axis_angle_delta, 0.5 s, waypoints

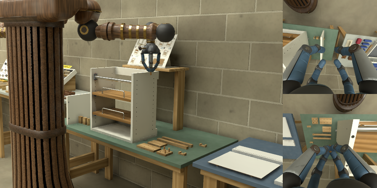R 557 -360 527, -3 -5 -100, 78 62 -5, 3, tips 0 -10 178, 12 0 178, 0 13 178, -11 0 179. L 423 551 617, 20 0 -98, -69 71 -14, 50, tips 0 35 178, 35 0 179, 0 -35 178, -35 0 178. Base. Camera -1280 -1633 726, 79 58 -16, 59 -80 2

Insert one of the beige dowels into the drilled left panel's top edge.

right position: 6.4 18.6 4.3; rotation: 0.92 -0.38 -0.08 1.1; gripper: 0.0; thumb: 0.0 2.2 -1.6; index: -3.2 -0.1 -2.5; middle: 0.0 -3.2 -2.4; ring: 3.3 0.0 -2.5
left position: 0.0 0.1 0.1; rotation: -0.30 -0.95 -0.09 0.1; gripper: 5.0; thumb: 0.0 0.0 0.0; index: 0.0 0.0 0.0; middle: 0.0 0.0 0.0; ring: 0.0 0.1 0.0
base: 0.0 0.0 0.0
